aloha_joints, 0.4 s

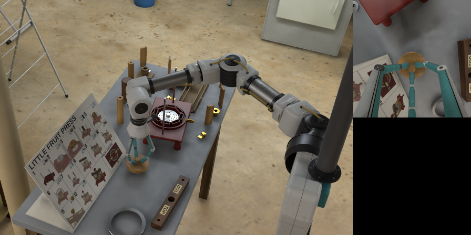R joints 97 35 -104 74 -84 79 86, 627 -161 56, 0 0 -100, -66 75 0, 16, tips 0 -15 199, 12 7 199, -13 7 199. Torso joints 333. Base. Camera 103 976 1378, 24 -71 -66, -92 -37 7
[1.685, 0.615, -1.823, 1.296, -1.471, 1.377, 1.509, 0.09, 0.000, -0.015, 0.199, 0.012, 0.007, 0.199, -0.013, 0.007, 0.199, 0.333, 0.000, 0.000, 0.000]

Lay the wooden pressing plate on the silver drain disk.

[1.835, 0.642, -1.797, 1.195, -1.387, 1.543, 1.375, 0.01, 0.000, -0.004, 0.195, -0.004, -0.002, 0.193, 0.002, -0.002, 0.193, 0.332, 0.000, 0.000, 0.000]
